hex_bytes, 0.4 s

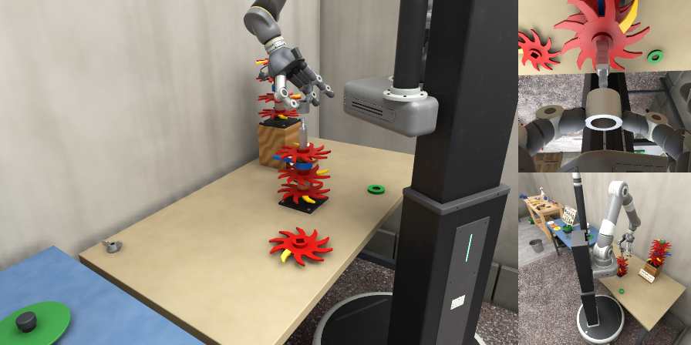R 116 279 1099, 40 87 -30, 66 -5 75, 33, tips 0 -31 158, 30 95 176, 0 26 160, -30 102 174. Base. Camera 601, -2 41 91, 100 6 0

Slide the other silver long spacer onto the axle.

84C7F78A58398067DFE11800800800800800800800800800800800800800800800
